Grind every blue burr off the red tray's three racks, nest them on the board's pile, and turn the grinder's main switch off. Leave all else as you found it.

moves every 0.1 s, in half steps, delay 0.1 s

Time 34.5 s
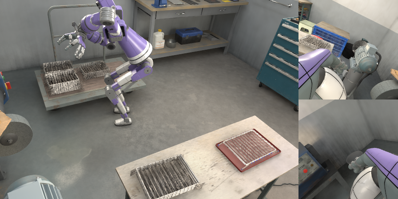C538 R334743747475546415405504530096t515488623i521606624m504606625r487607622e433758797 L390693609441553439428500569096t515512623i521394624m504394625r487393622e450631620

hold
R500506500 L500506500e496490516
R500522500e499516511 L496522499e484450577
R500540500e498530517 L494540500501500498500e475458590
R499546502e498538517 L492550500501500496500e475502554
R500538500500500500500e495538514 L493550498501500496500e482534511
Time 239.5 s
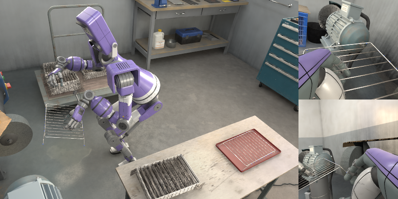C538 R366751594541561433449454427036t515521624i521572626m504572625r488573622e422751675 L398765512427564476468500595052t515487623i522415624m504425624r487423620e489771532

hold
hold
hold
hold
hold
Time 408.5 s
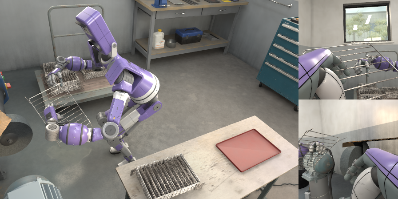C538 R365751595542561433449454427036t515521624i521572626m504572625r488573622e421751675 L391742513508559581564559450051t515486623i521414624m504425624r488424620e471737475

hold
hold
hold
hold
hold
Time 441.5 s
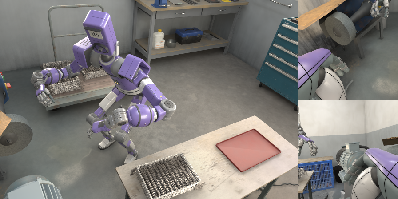C538 R369751546570561463492454411036t515521624i521572626m504572625r488573622e376751646 L460741474499597526600500503087t515504625i521402626m504402625r488402622e542710497

B496460450
B496460450
B496461452
B496462453
B496464455
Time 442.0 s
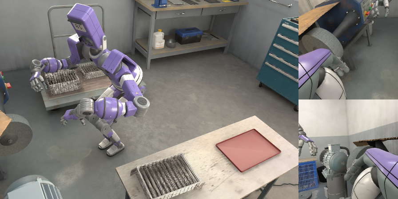C538 R342751584561561449475454415036t515521624i521572626m504572625r488573622e369751677 L417741495504597525599500483087t515504625i521402626m504402625r488402622e506710500

B497467458
B497469461
B497472464
B498474467
B498477471
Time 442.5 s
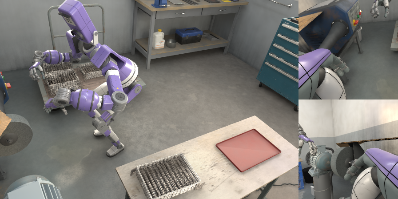C538 R328751615553561441463454419036t515521624i521572626m504572625r488573622e368751704 L388741516508597525595500469087t515504625i521402626m504402625r488402622e477710508

B498479475
B499482479
B499486483
B499490487
B499494491
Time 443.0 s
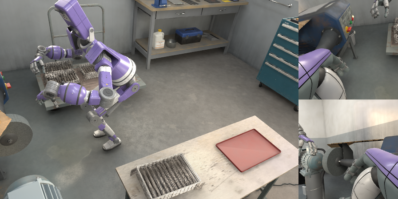C538 R321751634547561437456454423036t515521624i521572626m504572625r488573622e369751719 L373741530510597524592500461087t515504625i521402626m504402625r488402622e461710514

hold
hold
hold
hold
hold
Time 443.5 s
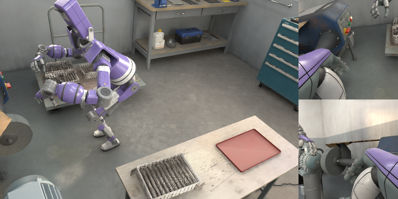C538 R321751637546561436455454423036t515521624i521572626m504572625r488573622e370751721 L371741532510597524591500459087t515504625i521402626m504402625r488402622e458710515

hold
hold
hold
hold
hold
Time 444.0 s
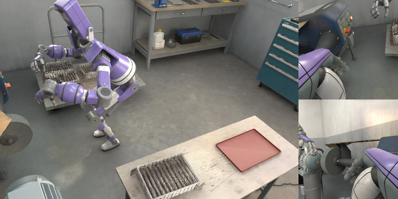C538 R321751637546561436455454423036t515521624i521572626m504572625r488573622e370751721 L371741532510597524591500459087t515504625i521402626m504402625r488402622e458710515

hold
hold
hold
hold
hold
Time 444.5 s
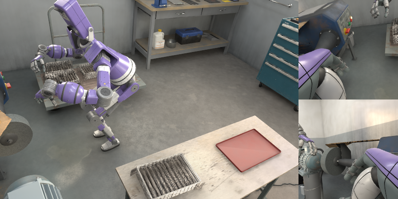C538 R321751637546561436455454423036t515521624i521572626m504572625r488573622e370751721 L371741532510597524591500459087t515504625i521402626m504402625r488402622e458710515

hold
hold
hold
hold
hold
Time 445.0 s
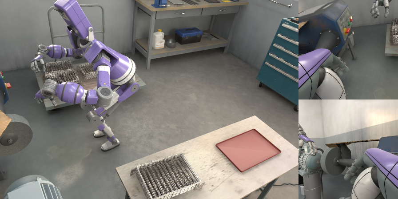C538 R321751637546561436455454423036t515521624i521572626m504572625r488573622e370751721 L371741532510597524591500459087t515504625i521402626m504402625r488402622e458710515

hold
hold
hold
hold
hold
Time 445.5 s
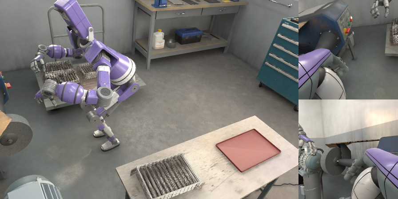C538 R321751637546561436455454423036t515521624i521572626m504572625r488573622e370751721 L371741532510597524591500459087t515504625i521402626m504402625r488402622e458710515

hold
hold
hold
hold
hold
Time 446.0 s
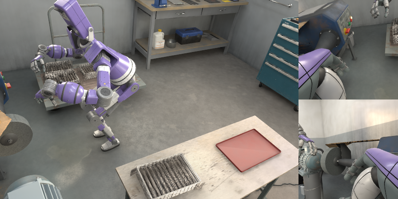C538 R321751637546561436455454423036t515521624i521572626m504572625r488573622e370751721 L371741532510597524591500459087t515504625i521402626m504402625r488402622e458710515

hold
hold
hold
hold
hold
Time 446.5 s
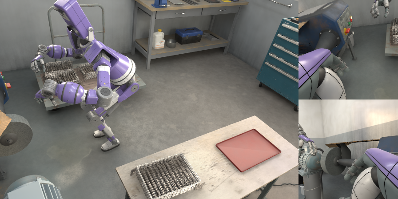C538 R321751637546561436455454423036t515521624i521572626m504572625r488573622e370751721 L371741532510597524591500459087t515504625i521402626m504402625r488402622e458710515

R486500494489506511500i500501500
R468502488478512525500t500499501m500501500r500501500
R449506481467520538500
R437508476461528546500t500498500i500502499m500502500r500502500
R428514472460538552500
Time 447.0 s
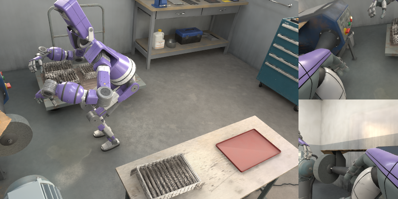C538 R314751635532558425457438434038t514520625i521573626m504573625r488573622e372757715 L371741532510597524591500459087t515504625i521402626m504402625r488402622e458710515

R426520471463546554500i500502500r500502500
R424530465469554552500t501499500i500502500m500502500r500502500
R424538458474560549500t501498500i500502500m500503500r500503500e530534388
R430548451483566544500i500502500r500502500e528520405
R438556447491568536500t500498500e526512406
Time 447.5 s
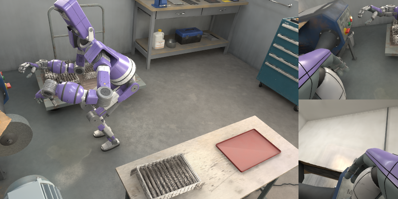C538 R295755626480535409473408471042t515519624i521575625m504576625r488576622e380770687 L371741532510597524591500459087t515504625i521402626m504402625r488402622e458710515

R452554445498556523500e518506408
R465540449504540514500t500501500i500499500m500499500r500499500e504502432
R472526460504522507500t500501500e491498465
R475514469t500502500i500498500m500498500r500498500e476496490
R474508474t500505500i500498500e469494494
